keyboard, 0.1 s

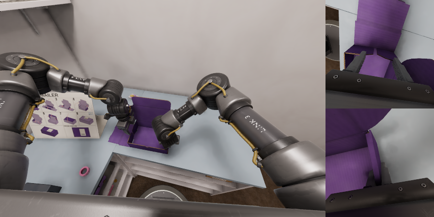R 43 636 317, 8 90 43, 98 0 -18, 9. L -194 563 355, 3 99 11, 17 -11 98, 70. Base. Head 3 48. Camera 661, 0 74 67, 100 0 0

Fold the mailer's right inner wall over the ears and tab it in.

R> d5 w3 q1 x9 L> a7 r2 s4 k1 q1
